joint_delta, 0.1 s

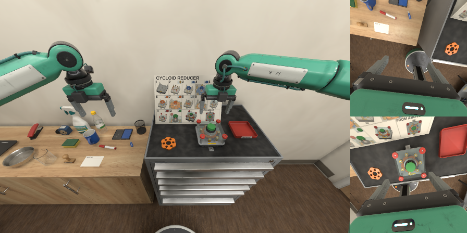R joints 113 41 -101 103 -72 90 -120, 568 -186 201, 0 1 -100, 1 -100 -1, 110. L joints 102 59 -80 111 104 -106 55, 512 307 235, 0 0 -100, 0 -100 0, 110. Torso joints 688. Base. Camera 141 0 529, 76 -1 -65, -1 -100 0

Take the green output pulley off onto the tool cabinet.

R488492489491486480496500 L501500500500501499501500 T499
